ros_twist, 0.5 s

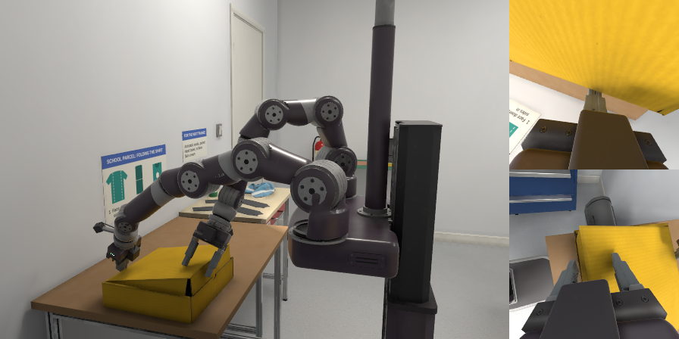R 417 67 124, 29 50 -82, 95 -3 31, 65. L 691 40 80, 41 -35 -84, 18 94 -30, 0. Base. Camera -45 1014 580, 29 -94 -16, -96 -29 0

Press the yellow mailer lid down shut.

right_twist: {linear: {x: -0.002, y: 0.001, z: 0.001}, angular: {x: 0.01, y: 0.33, z: -0.01}}
right_gripper: {position: 0.065}
left_twist: {linear: {x: 0.000, y: 0.000, z: 0.000}, angular: {x: 0.00, y: 0.00, z: 0.00}}
left_gripper: {position: 0.005}
cmd_vel: {linear: {x: 0.000, y: 0.000}, angular: {z: 0.000}}
